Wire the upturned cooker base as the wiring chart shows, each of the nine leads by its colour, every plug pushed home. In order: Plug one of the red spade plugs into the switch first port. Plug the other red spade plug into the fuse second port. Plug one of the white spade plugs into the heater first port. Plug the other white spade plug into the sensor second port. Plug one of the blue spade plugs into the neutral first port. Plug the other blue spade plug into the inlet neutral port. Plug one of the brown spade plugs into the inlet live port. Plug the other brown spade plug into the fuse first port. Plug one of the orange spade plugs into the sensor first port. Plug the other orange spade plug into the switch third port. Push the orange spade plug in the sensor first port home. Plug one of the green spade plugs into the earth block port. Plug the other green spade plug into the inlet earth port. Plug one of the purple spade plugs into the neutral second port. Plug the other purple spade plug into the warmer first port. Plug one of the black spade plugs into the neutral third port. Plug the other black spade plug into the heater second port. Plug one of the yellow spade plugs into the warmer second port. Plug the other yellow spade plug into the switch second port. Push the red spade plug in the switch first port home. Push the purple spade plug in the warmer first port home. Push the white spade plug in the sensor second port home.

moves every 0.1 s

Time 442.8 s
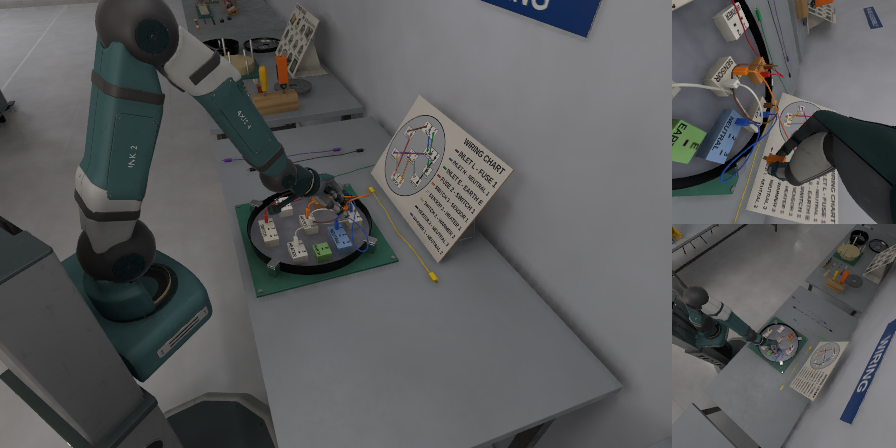C540 R509654447565575491514500599002t517534625i516558626m507545563e439536393

R501501500500500500500
hold
R500500500
Rt500507498m499500501
B500500503
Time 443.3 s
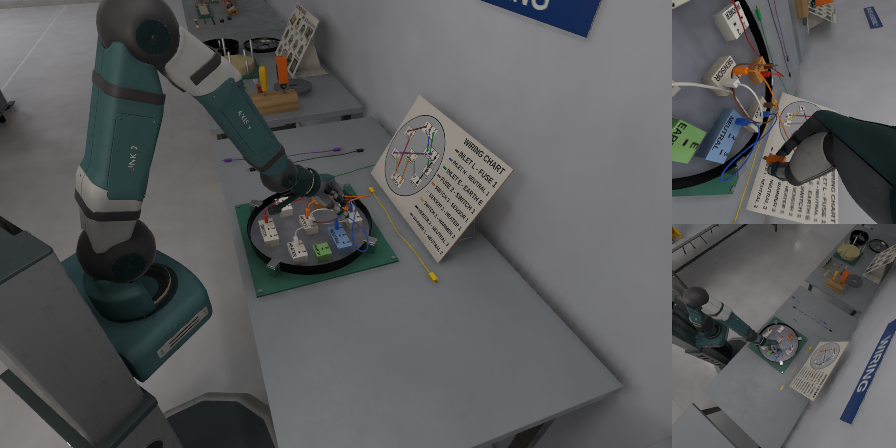C540 R509654447565575491514500599002t517534625i516558626m506545564e439536393

B500500513
B500500528
R499500500 B500500544
B500500556
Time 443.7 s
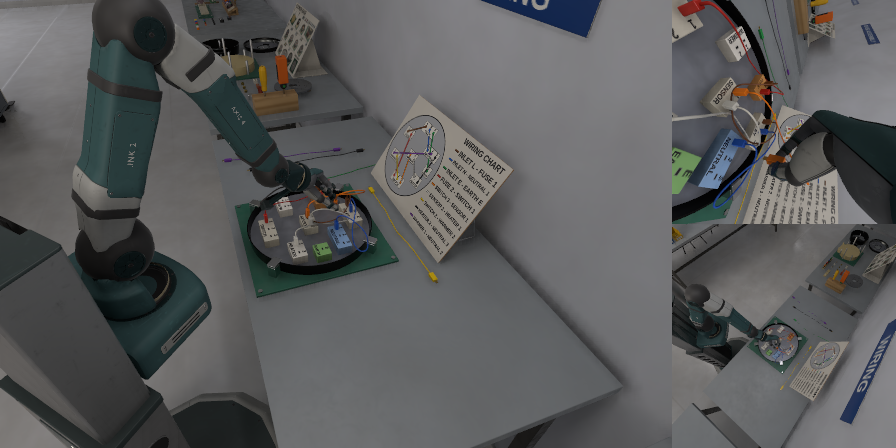C540 R500654456565575497505500600002t516534625i516558626m506545564e436536395

B500500566
R500500501 B500500573
B500500577
B500500577
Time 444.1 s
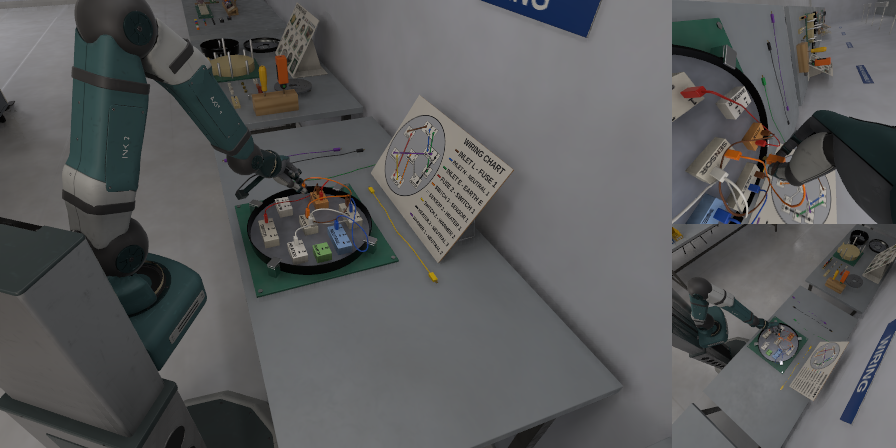C540 R478654474565576510484500599002t516534625i516558626m506545564e428536401

B500500574
B500500568
B500500558
Rt499507498i502491497 B500500546
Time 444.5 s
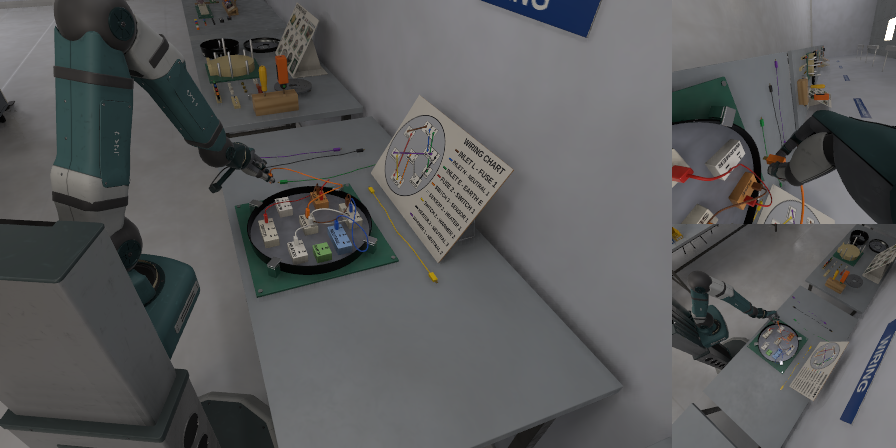C540 R455654485562575522467500594002t516534625i516558626m506545564e420536404

B500500532
R500500499 B500500517
R501500499 B496500505
B485500500
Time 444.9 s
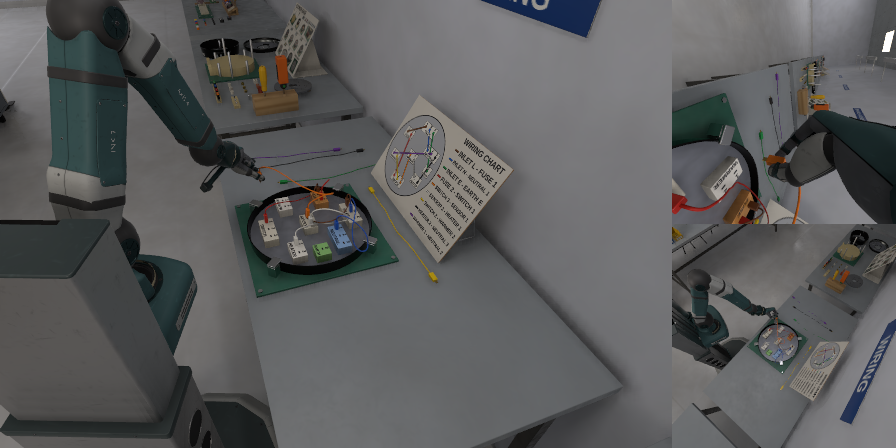C540 R450654486561575525462500593002t515534625i517557626m506545564e417536405

B470500499
B456500499
R500498498 B446500499
B439500499
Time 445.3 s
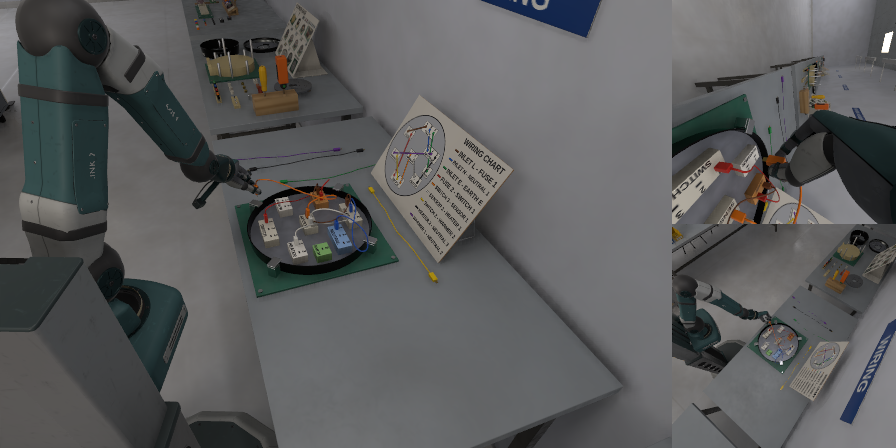C540 R450654467561575525462500593002t515534625i517557626m506545564e416536388

B437500499
B440500500
B447500500
B457500500
